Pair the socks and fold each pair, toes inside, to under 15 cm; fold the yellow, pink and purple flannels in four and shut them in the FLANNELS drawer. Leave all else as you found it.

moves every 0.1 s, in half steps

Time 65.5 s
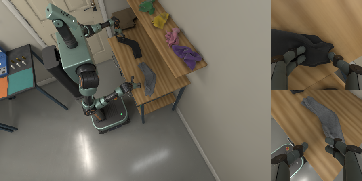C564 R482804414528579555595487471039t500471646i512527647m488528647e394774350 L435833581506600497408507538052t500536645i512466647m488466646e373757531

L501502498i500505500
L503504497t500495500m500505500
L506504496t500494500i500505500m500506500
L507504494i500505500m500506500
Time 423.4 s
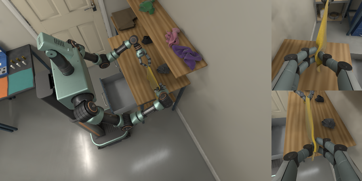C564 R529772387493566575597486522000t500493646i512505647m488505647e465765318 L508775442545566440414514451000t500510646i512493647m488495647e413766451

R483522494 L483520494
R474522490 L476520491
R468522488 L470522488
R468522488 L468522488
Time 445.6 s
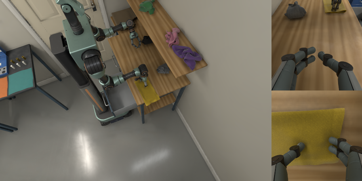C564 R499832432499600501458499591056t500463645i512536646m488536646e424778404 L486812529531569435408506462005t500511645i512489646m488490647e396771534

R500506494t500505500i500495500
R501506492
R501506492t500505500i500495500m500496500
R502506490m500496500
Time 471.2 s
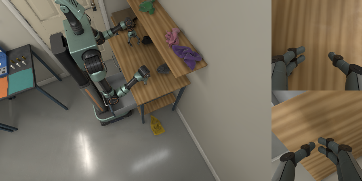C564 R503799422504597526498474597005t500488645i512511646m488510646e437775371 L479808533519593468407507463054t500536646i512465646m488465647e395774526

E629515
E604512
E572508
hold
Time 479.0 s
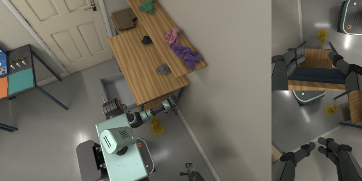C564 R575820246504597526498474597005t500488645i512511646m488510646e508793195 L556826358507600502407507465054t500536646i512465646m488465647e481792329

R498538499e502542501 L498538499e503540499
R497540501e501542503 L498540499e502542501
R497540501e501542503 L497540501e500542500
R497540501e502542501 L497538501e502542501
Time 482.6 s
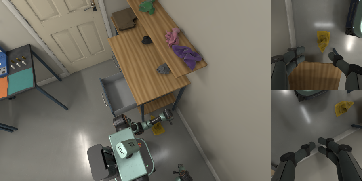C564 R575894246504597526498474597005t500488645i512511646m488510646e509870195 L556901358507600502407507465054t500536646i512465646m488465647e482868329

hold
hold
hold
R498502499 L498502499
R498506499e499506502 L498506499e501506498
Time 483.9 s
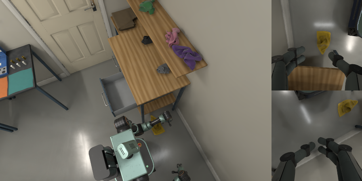C564 R575910246504597526498474597005t500488645i512511646m488510646e509883195 L556916358507600502407507465054t500536646i512465646m488465647e481881329

R498548499e497544501 L498548499e498544499
R498542499e499542502 L498542499e500542500
R497538501e501542503 L500540500e500540500
R499536502e502542501 L499538502e502540501
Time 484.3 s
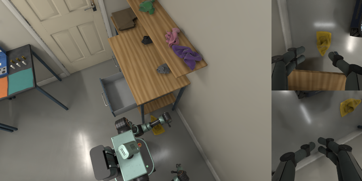C564 R575919246504597526498474597005t500488645i512511646m488510646e508892195 L556926357507600502407507465054t500536646i512465646m488465647e481890329

R500538500e502542501 L499538502e502542501
R500542500e500544500 L498542499e500544500
R498542499e500544500 L498540499e501544498
R498542499e500544500 L498542499e500542500
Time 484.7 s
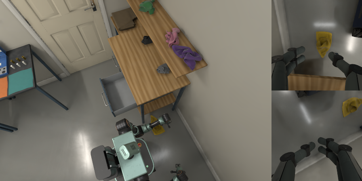C564 R575928246504597526498474597005t500488645i512511646m488510646e508901195 L555934357507600502407507465054t500536646i512465646m488465647e481900329

R498540499e502542501 L500540500e502542501
R500542500e499544502 L500544500e500542500
R499540502e501542503 L499540502e500542500
R499540502e501542503 L497540501e500542500
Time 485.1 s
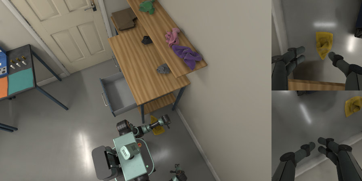C564 R575937246504597526498474597005t500488645i512511646m488510646e508910195 L555944358507600502407507465054t500536646i512465646m488465647e481908329

R498538499e502542501 L500538500e500542500
R498538499e503542499 L500538500e503542499
R500542500e500542500 L500542500e500542500
R500542500e499542502 L498542499e500542500
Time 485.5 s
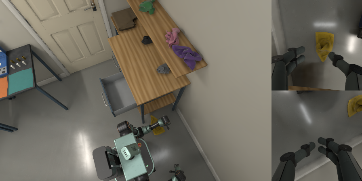C564 R575946246504597526498474597005t500488645i512511646m488510646e508919195 L556953358507600502407507465054t500536646i512465646m488465647e481918329

R500538500e500540500 L498540499e500540500
R498538499e502542501 L500538500e500540500
R498540499e499542502 L499540502e500542500
R498540499e500542500 L499540502e500542500
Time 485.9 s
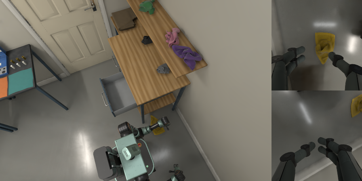C564 R575955245504597526498474597005t500488645i512511646m488510646e508928195 L555961358507600502407507465054t500536646i512465646m488465647e481926329

R500540500e499542502 L498542499e500542500
R499540502e501542503 L500540500e501542498
R499538502e501542503 L500538500e500540500
R500540500e500542500 L500540500e500542500
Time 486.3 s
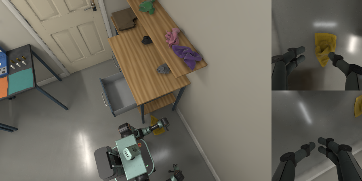C564 R575964246504597526498474597005t500488645i512511646m488510646e508937195 L556970358507600502407507465054t500536646i512465646m488465647e481935329

R500540500e500542500 L498540499e500542500
R500538500e502542501 L498538499e500542500
R498540499e500542500 L500540500e500542500
R498538499e500542500 L500538500e502542501
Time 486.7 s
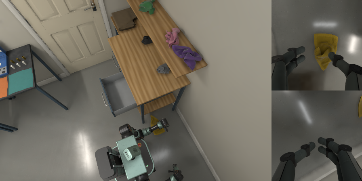C564 R575973245504597526498474597005t500488645i512511646m488510646e508945195 L556979357507600502407507465054t500536646i512465646m488465647e481944329

R500542500e500544500 L499542502e500544500
R500540500e502544501 L499540502e500544500
R500542500e500544500 L500542500e500542500
R500538500e500542500 L500538500e501542498
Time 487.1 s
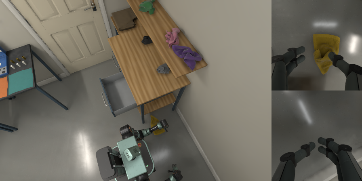C564 R575982245504597526498474597005t500488645i512511646m488510646e508954195 L555988358507600502407507465054t500536646i512465646m488465647e481953329

R500536500e502542501 L500536500e503542499
R499526502e507540500 L500528500e504540500
R500520500e504530500 L500520500e503530499
R500514500e502518501 L500512500e500518500
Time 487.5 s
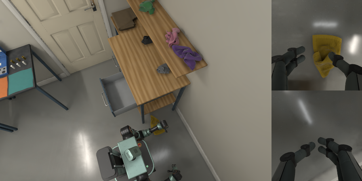C564 R575987246504597526498474597005t500488645i512511646m488510646e509963195 L555994358507600502407507465054t500536646i512465646m488465647e482961329

L500506500
hold
hold
hold
L500506500500484500500t500495500i500505500m500505500
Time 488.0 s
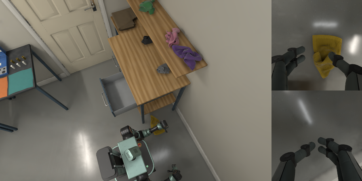C564 R575988246504597526498474597005t500488645i512511646m488510646e509963195 L556994358507600502407507465054t500536646i512465646m488465647e482962329

L500512500500468500500t500488500i500512500m500512500
L500514500498462499500t500488500i500512500m500512500
L500514500498462499500t500497499i500502500m500502500
L500512500498468499500t500490497i500508498m500508498
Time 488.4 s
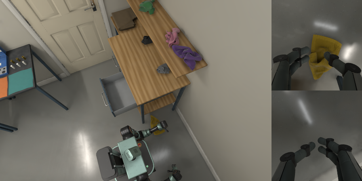C564 R575988246504597526498474597005t500488645i512511646m488510646e509963195 L556997358506600503419507442033t500526646i512475646m488475647e481962329

Lt500497500i500502500m500502500
L500500500500496500500t500489497i500508498m500508498
Lt500502501i500500501m500500501
hold
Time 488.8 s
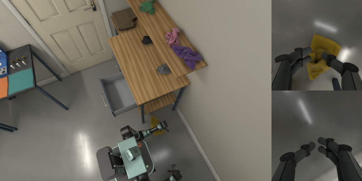C564 R575988246504597526498474597005t500488645i512511646m488510646e509963195 L556998358506600503423507436021t500518644i512480645m488480646e481962328

Lm500498501
Lt500502501
hold
L502498501
hold
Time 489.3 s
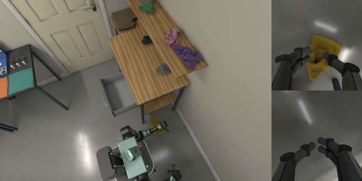C564 R575988246504597526498474597005t500488645i512511646m488510646e509963195 L556998358506600503423507437027t500523646i512478647m488478647e481962328

hold
hold
R498494499 L500494500
R498482499e500484500 L500482500e502484501
R500464500e502466501 L500464500e502466501
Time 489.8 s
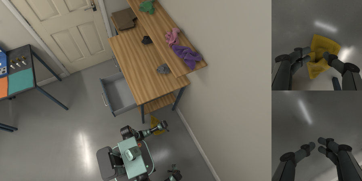C564 R575985245504597526498474597005t500488645i512511646m488510646e509962195 L556995358506600503423507437027t500523646i512478647m488478647e482961329

R500450500e502456501 L500450500e502456501
R500448500e504456500 L500448500e503456499
R500450500e504456500 L500450500e503456499
R500458500e499458502 L498460499e500458500
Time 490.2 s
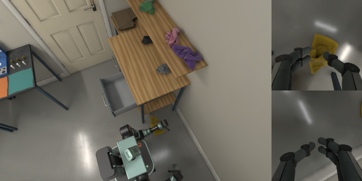C564 R575975246504597526498474597005t500488645i512511646m488510646e510953195 L556985358506600503423507437027t500523646i512478647m488478647e482952329

R500474500e493464503 L498474499e497462501
hold
hold
hold
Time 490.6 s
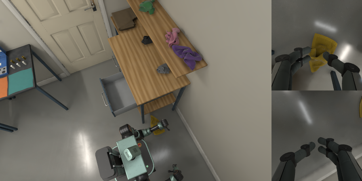C564 R575973246504597526498474597005t500488645i512511646m488510646e509948195 L556983358506600503423506437027t500523646i512478647m488478647e481947328

hold
hold
L500508500500484500500
L502518501498468499500
L502524501498462499500
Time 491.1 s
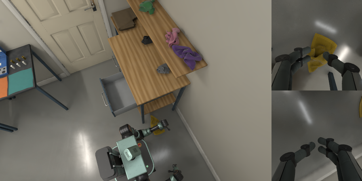C564 R575973246504597526498474597005t500488645i512511646m488510646e509948195 L556985358505600504430506429027t500523646i512478647m488478647e481947328

L500522500498462499500
L500522500499464502500
L500522500499462502500
L502520501498462499500
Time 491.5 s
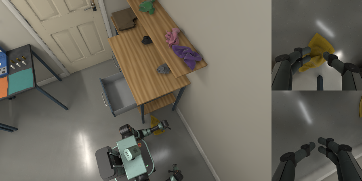C564 R575973246504597526498474597005t500488645i512511646m488510646e509948195 L556990358504600504453505412027t500523646i512478647m488478647e481947328

L502522501498462499500
L502522501498462499500
L502522501498462499500
L500522500500462500500
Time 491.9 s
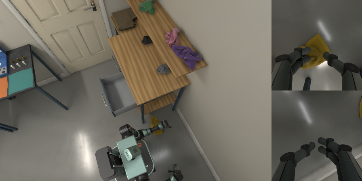C564 R575973246504597526498474597005t500488645i512511646m488510646e509948195 L557995358503600503479504402027t500523646i512478647m488478647e481947329

L500522500500464500500
L501522498498462499500
L502522501498462499500
L502522501498462499500
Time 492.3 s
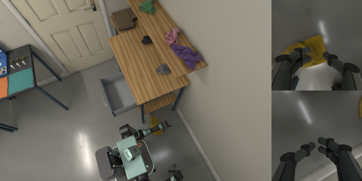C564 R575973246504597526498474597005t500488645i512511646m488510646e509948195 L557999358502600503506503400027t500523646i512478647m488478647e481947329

L502522501498462499500
L500522500498464499500
L500522500500464500500
L502520501500462500500
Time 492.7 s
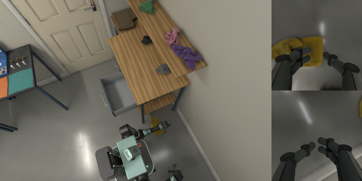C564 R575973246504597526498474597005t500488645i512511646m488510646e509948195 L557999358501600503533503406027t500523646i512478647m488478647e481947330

L502520501498462499500
L502522501498464499500
L500522500497464501500
L502522501498462499500
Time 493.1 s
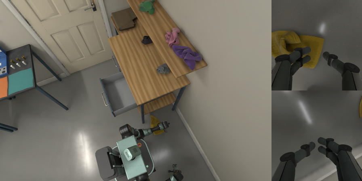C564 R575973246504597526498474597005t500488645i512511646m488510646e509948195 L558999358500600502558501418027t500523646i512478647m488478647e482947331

L502522501498462499500
L500522500498464499500
L500522500500464500500
L502522501500462500500
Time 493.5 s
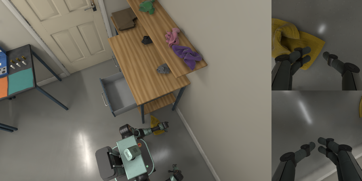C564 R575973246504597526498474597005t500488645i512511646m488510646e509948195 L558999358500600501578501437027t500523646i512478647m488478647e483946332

L502522501498462499500
L502520501498462499500
L500520500497464501500
L500512500500478500500
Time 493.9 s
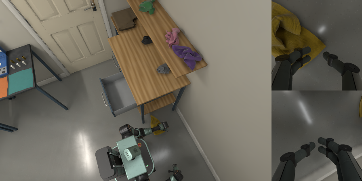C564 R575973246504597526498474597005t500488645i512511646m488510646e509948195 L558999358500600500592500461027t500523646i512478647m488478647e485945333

L500504500500492500500
hold
hold
L497510501
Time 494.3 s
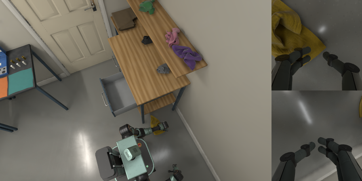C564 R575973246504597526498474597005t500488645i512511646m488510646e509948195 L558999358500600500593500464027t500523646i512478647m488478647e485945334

L494520501
L493524500
L496524500
L496526500
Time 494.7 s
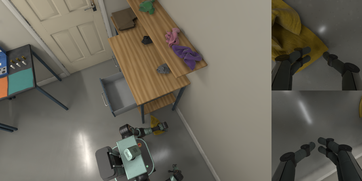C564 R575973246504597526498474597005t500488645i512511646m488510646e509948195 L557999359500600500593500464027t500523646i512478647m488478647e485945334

L496524500
L497520501
L500516500
L500514500
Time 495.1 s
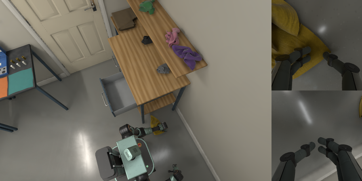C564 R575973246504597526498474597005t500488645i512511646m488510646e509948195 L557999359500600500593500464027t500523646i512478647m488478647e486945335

L498514499
hold
hold
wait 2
L497502501t500495500i500505500m500505500
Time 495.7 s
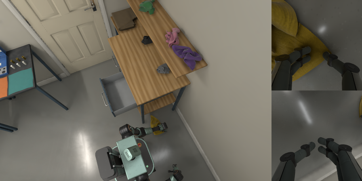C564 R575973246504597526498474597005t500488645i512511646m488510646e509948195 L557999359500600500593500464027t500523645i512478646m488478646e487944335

L496502502
L493502503t500495500
Lt500495500i500505500m500505500
L493502500t500495500i500505500m500505500
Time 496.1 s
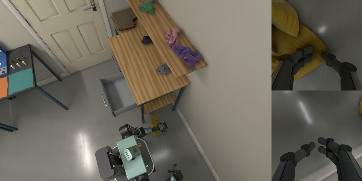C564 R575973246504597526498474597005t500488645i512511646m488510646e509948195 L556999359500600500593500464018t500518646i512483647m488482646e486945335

L492502502t500495500i500505500m500505500
Lt500495500i500505500m500505500
L494502501t500494500i500505500m500505500
L493504500t500494500i500505500m500505500
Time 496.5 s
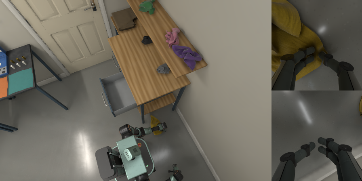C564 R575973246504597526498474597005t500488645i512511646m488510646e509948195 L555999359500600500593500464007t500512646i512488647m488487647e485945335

L492504502t500494500i500505500m500505500
Lt500494500i500506500m500506500
Lt500498499i500506499m500506499
Li500507499m500507499
Lt500492497i500505498m500505498
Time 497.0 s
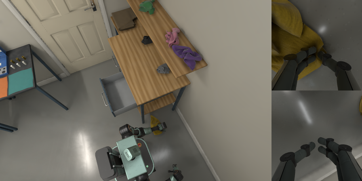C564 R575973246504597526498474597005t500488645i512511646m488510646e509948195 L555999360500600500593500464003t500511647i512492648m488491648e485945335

Lt500483493i500511495m500511495
Lt500476488i500517492m500517492
Lt500474485i500519490m500519490
L498502499t500475486
L498500499
L498498499
L498494499
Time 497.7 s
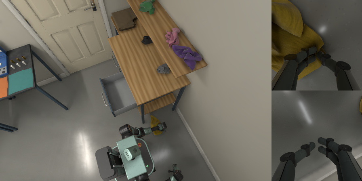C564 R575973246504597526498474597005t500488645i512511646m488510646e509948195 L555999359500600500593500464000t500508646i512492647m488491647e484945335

L498490499
L497488501
L499482502
L500476500
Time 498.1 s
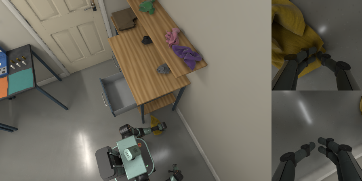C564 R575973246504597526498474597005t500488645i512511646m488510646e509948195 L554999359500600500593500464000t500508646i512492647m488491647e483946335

L500470500
L500464500
L500458500
L500458500
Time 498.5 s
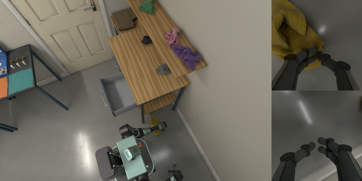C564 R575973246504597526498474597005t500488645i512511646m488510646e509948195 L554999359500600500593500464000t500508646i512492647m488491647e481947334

L500470500
hold
hold
hold
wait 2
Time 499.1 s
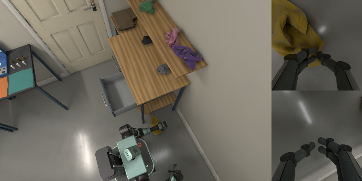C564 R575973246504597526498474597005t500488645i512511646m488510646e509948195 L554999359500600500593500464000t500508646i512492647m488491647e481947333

R498494499 L500496500
R498488499e500492500 L500490500e500490500
R500482500e499482502 L500482500e500482500
R500476500e499476502 L500474500e500474500
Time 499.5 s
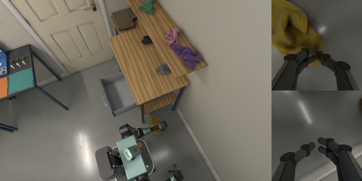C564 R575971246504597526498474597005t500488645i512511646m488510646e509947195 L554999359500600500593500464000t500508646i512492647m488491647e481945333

R500470500e499470502 L500470500e500470500
R498462499e499464502 L500462500e500464500
R500456500e500460500 L500456500e500460500
R500452500e502458501 L500450500e500458500
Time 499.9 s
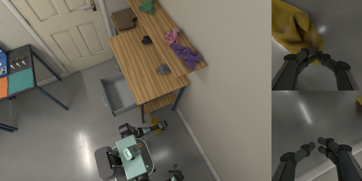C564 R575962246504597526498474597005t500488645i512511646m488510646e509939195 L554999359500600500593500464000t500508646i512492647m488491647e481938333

R500448500e504458500 L500448500e498458499
R498446499e504456500 L500448500e498458499
R498456499e500458500 L498456499e500458500
R500456500e499458502 L498456499e500456500
